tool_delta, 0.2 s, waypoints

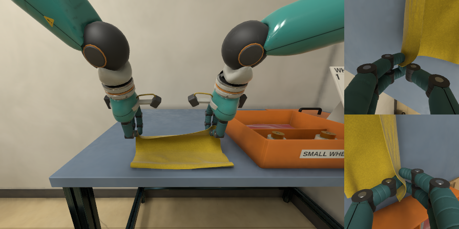R 121 152 354, 0 86 51, 0 -51 86, 0, tips 0 -5 144, 12 4 146, -12 4 146. L -110 155 351, -1 86 51, 0 51 -86, 0, tips 0 4 145, 12 -3 148, -12 -1 146. Base. Head 0 16. Camera 224, 0 28 96, 100 0 0

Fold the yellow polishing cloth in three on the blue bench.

R499490500495499500500t500513493i500489495m500489495 L500510500505500500500t500484490i500517491m500512494 B500500500
